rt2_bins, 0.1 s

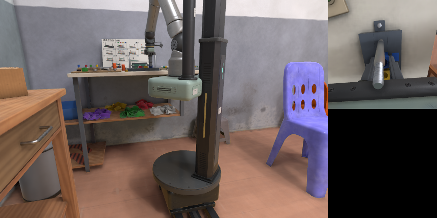R 443 -261 844, 0 1 -100, -72 69 0, 26. Base. Camera -423 909 876, 52 -81 -26, -84 -54 -1

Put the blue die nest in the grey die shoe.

0 128 128 127 128 128 128 255 128 128 128
